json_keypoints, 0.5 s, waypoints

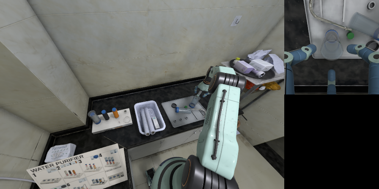R 470 -477 174, 0 0 -100, 50 86 0, 70, tips 0 -43 147, 37 22 147, -37 21 147. Base. Head -16 48. Camera 46 189 827, 65 -18 -74, -27 -96 0
{"arm": {"points": [470.5, -476.7, 294.0, 447.7, -515.4, 174.1, 492.8, -438.1, 173.9], "thumb": [0.0, -43.0, 146.7], "index": [36.9, 21.6, 146.6], "middle": [-36.9, 21.2, 146.6]}, "base": [0.0, 0.0, 0.000], "head": [-0.274, 0.832]}

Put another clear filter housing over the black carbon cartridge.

{"arm": {"points": [470.5, -476.8, 252.1, 447.5, -515.8, 132.2, 492.8, -438.0, 132.0], "thumb": [0.0, -42.9, 146.7], "index": [36.4, 21.3, 146.7], "middle": [-37.2, 21.3, 146.7]}, "base": [0.0, -0.1, 0.000]}
